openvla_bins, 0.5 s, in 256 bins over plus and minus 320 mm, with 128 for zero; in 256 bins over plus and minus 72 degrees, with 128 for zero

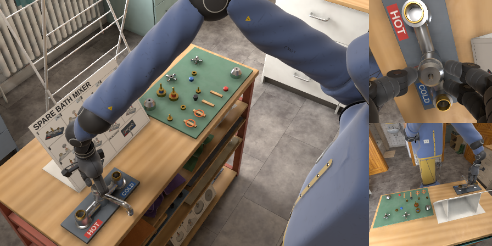R -287 205 1267, 1 67 74, -59 -59 55, 37, tips 0 -30 177, 15 29 178, -15 30 178. Base. Camera 1192, -1 -67 -74

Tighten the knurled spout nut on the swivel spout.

128 128 128 128 133 133 51 128 128 128 128 128 128 128 126 128 128 128 128
